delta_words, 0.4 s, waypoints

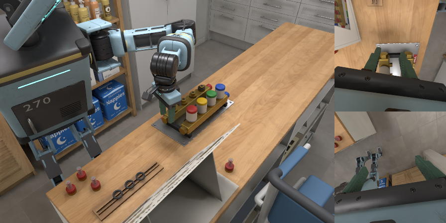R -647 418 370, 0 100 0, -80 0 -59, 110. L -19 617 697, 0 100 0, -54 0 84, 43. Base. Camera 763, -2 65 76, 100 3 0

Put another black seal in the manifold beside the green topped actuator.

R down 1 tipaway 0 L left 80 down 36 near 140 tipaway 0 B500500500
